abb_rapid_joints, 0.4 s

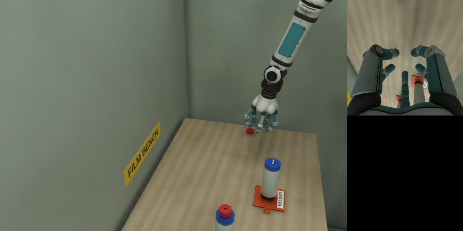R joints 39 37 124 2 10 -144, 413 -288 967, 13 -10 -99, -21 97 -13, 54, tips 0 -35 146, 33 -11 146, 21 29 147, -21 28 147, -34 -11 146. Torso joints 858. Base. Camera 831 764 1675, -4 -86 -51, -99 9 -6
MoveAbsJ [39.4,36.8,124.0,1.7,9.6,-143.9], vmax, fine, tool0;
g_MoveTo 54.2;
Set_thumb [0.0,-35.1,146.5];
Set_index [33.4,-11.1,146.3];
Set_middle [21.0,28.6,146.8];
Set_ring [-20.6,28.0,146.8];
Set_little [-33.8,-10.6,146.4];
Set_torso [857.7];
Set_base [0.0,0.0,0.0];

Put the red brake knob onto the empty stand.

MoveAbsJ [47.9,47.9,110.1,0.8,15.6,-151.3], vmax, fine, tool0;
g_MoveTo 54.6;
Set_index [33.7,-11.3,146.4];
Set_middle [21.1,28.5,146.7];
Set_ring [-20.9,28.2,146.9];
Set_little [-34.2,-10.6,146.5];
